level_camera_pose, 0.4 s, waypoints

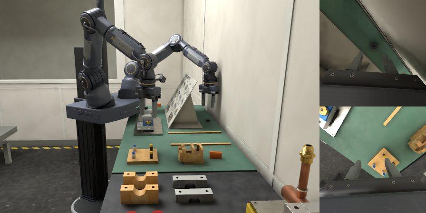R -51 288 1049, 0 100 0, 75 0 -66, 62. L 290 347 1466, 0 100 0, 73 0 -68, 52. Base. Camera 449, 0 24 97, 100 0 0
R487572512500600500575500434062 L573587617500600500573500432052 B500500500

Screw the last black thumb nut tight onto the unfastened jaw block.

L572609617500600500573500432052
